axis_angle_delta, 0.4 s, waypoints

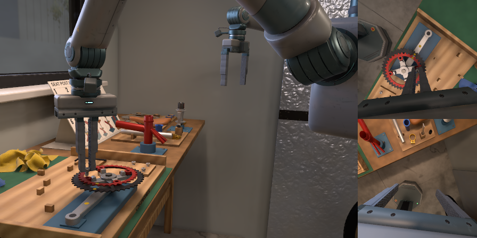R 510 -113 1087, 0 0 -100, 0 -100 0, 128. L 444 592 912, 0 0 -100, 28 96 0, 11. Camera -173 958 1158, 66 -73 -18, -73 -68 4

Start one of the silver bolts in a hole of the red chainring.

right position: 0.0 0.0 0.0; rotation: 0.64 -0.51 -0.57 0.1
left position: 0.0 0.0 -0.3; rotation: -0.95 0.29 -0.09 0.9; gripper: 0.0
